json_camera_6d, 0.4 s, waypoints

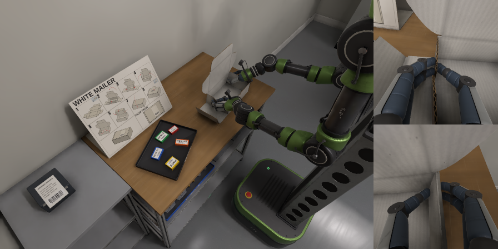R 255 -265 1337, -60 4 80, 62 -62 49, 16, tips 0 -18 143, 12 15 145, -12 16 145. L 150 -117 1218, -68 -13 72, 63 -62 48, 0, tips 0 7 144, 12 -7 147, -12 -7 146. Base. Camera 929, 1 -61 -79
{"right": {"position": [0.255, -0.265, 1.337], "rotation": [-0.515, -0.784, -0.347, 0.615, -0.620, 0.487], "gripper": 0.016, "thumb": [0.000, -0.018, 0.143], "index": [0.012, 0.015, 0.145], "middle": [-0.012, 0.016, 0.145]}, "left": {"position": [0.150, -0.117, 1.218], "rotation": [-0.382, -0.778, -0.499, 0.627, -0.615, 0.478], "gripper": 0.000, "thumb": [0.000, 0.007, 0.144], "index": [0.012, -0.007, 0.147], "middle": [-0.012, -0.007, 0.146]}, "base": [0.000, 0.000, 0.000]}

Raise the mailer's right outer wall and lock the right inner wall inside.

{"right": {"position": [0.257, -0.255, 1.351], "rotation": [-0.519, -0.784, -0.340, 0.615, -0.619, 0.488], "gripper": 0.000, "thumb": [0.000, -0.006, 0.139], "index": [0.012, 0.007, 0.142], "middle": [-0.012, 0.007, 0.142]}, "left": {"position": [0.150, -0.114, 1.222], "rotation": [-0.369, -0.780, -0.505, 0.629, -0.610, 0.482], "gripper": 0.000, "thumb": [0.000, -0.017, 0.130], "index": [0.012, 0.014, 0.136], "middle": [-0.012, 0.012, 0.135]}, "base": [0.000, 0.000, 0.000]}
